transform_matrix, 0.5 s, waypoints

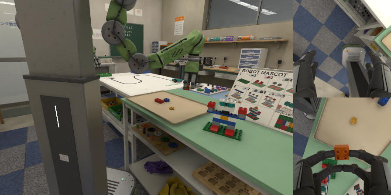R 225 -508 164, 1 1 -100, 98 -18 1, 25, tips 19 -21 130, 18 20 131, -18 7 126, -18 -6 126. L 397 230 241, 0 0 -100, 0 -100 0, 126, tips 18 74 147, 18 -74 147, -18 -74 147, -18 74 147. Base. Camera -630 -495 369, 92 25 -30, 27 -96 1
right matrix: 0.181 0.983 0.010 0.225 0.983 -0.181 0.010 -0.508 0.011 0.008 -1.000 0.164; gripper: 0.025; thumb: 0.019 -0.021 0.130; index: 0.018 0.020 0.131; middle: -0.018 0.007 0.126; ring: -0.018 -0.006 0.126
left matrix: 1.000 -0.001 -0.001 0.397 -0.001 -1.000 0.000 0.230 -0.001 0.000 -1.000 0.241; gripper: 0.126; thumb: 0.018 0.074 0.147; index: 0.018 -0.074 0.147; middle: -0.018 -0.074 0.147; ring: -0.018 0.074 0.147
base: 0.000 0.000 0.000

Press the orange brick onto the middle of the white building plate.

right matrix: 0.298 0.954 -0.002 0.126 0.954 -0.298 0.003 -0.650 0.003 -0.003 -1.000 0.190; gripper: 0.011; thumb: 0.018 -0.005 0.123; index: 0.018 -0.005 0.116; middle: -0.018 -0.003 0.120; ring: -0.018 0.003 0.120
left matrix: 1.000 -0.001 0.000 0.397 -0.001 -1.000 0.001 0.229 0.000 -0.001 -1.000 0.242
